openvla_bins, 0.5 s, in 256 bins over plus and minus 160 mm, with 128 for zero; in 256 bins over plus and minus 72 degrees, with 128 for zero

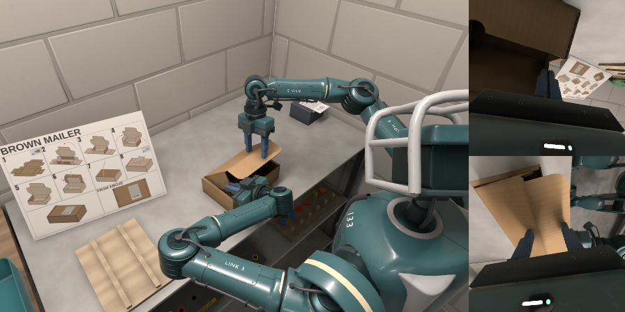R 71 -16 987, 5 88 47, 72 29 -63, 54. L -13 98 968, -66 -10 74, -66 55 -51, 2. Base. Camera 825, 0 -74 -67

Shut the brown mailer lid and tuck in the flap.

128 128 128 128 128 128 126 128 128 128 128 128 128 56 128 128 128
